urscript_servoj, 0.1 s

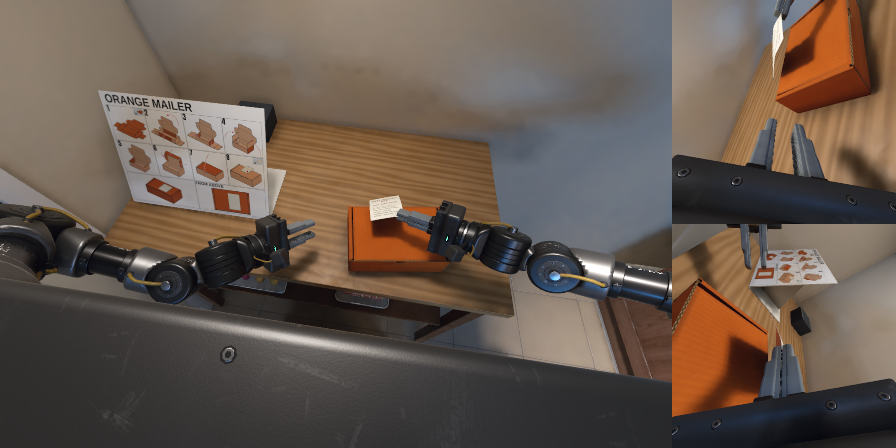R joints 51 52 -97 115 11 2 -23, 459 -94 952, 38 90 -22, 34 8 94, 0. L joints 42 50 -109 131 39 -33 -30, 409 117 921, 67 -63 -39, -56 -7 -83, 19. Torso joints 803. Base. Head 8 60. Camera 116 9 1481, 49 7 -87, 14 -99 0
servoj([0.8833, 0.9126, -1.6987, 2.0112, 0.1853, 0.0310, -0.3927]) # right
rq_move(255) # right
servoj([0.7293, 0.8811, -1.8938, 2.2821, 0.6815, -0.5696, -0.5235]) # left
rq_move(210) # left
set_torso([0.803])
set_base([0.000, 0.000, 0.0000])
set_head([0.1454, 1.0516])

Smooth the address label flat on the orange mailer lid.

servoj([0.8672, 0.9837, -1.7136, 2.0509, 0.1768, 0.0460, -0.4153]) # right
servoj([1.0130, 0.7851, -1.9404, 2.2855, 0.3218, -0.8293, 0.0110]) # left
rq_move(217) # left
set_base([0.000, 0.000, 0.0002])
set_head([0.1431, 1.0510])
